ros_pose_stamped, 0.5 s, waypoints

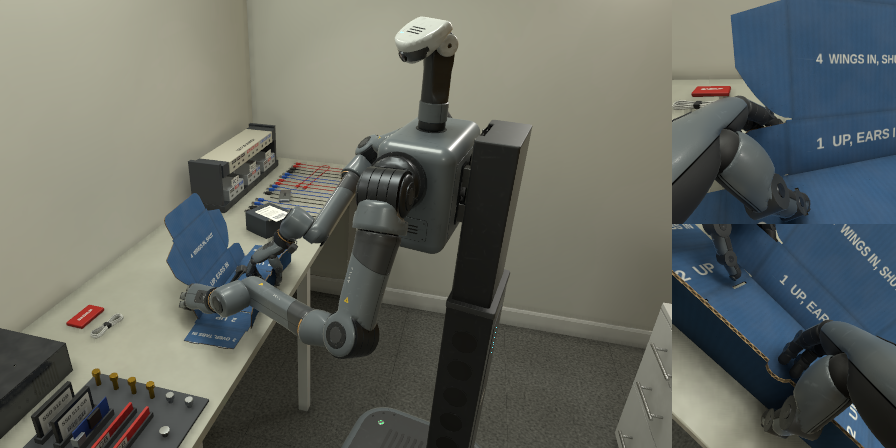R 496 23 20, -5 -1 -100, 92 38 -5, 52, tips 17 15 124, 27 88 124, 6 80 124, -15 75 121. L 575 199 35, 30 -60 -74, -95 -29 -15, 62, tips 17 -8 124, 27 -87 124, 6 -86 124, -16 -86 121. Base. Camera -249 1109 865, 39 -81 -45, -90 -44 2
right_pose: {position: {x: 0.4960, y: 0.0231, z: 0.0200}, orientation: {x: -0.556, y: -0.831, z: 0.021, w: 0.017}}
right_gripper: {position: 0.0524}
right_thumb: {thumb_x: 0.0169, thumb_y: 0.0150, thumb_z: 0.1236}
right_index: {index_x: 0.0273, index_y: 0.0876, index_z: 0.1238}
right_middle: {middle_x: 0.0056, middle_y: 0.0803, middle_z: 0.1239}
right_ring: {ring_x: -0.0151, ring_y: 0.0748, ring_z: 0.1212}
left_pose: {position: {x: 0.5751, y: 0.1987, z: 0.0349}, orientation: {x: 0.731, y: -0.578, z: 0.328, w: 0.154}}
left_gripper: {position: 0.0623}
left_thumb: {thumb_x: 0.0169, thumb_y: -0.0076, thumb_z: 0.1235}
left_index: {index_x: 0.0273, index_y: -0.0870, index_z: 0.1239}
left_middle: {middle_x: 0.0056, middle_y: -0.0858, middle_z: 0.1245}
left_ring: {ring_x: -0.0161, ring_y: -0.0862, ring_z: 0.1212}
base: {forward: 0.0000, left: 0.0000, turn_left: 0.000}

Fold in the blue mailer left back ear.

right_pose: {position: {x: 0.4889, y: 0.0181, z: 0.0040}, orientation: {x: -0.561, y: -0.826, z: 0.043, w: 0.030}}
right_gripper: {position: 0.0380}
right_thumb: {thumb_x: 0.0169, thumb_y: 0.0157, thumb_z: 0.1235}
right_index: {index_x: 0.0266, index_y: 0.0813, index_z: 0.1243}
right_middle: {middle_x: 0.0056, middle_y: 0.0780, middle_z: 0.1247}
right_ring: {ring_x: -0.0150, ring_y: 0.0746, ring_z: 0.1212}
left_pose: {position: {x: 0.5637, y: 0.1808, z: 0.0199}, orientation: {x: 0.755, y: -0.534, z: 0.378, w: 0.030}}
left_gripper: {position: 0.0616}
left_thumb: {thumb_x: 0.0171, thumb_y: -0.0081, thumb_z: 0.1232}
left_index: {index_x: 0.0272, index_y: -0.0850, index_z: 0.1240}
left_ring: {ring_x: -0.0163, ring_y: -0.0860, ring_z: 0.1212}
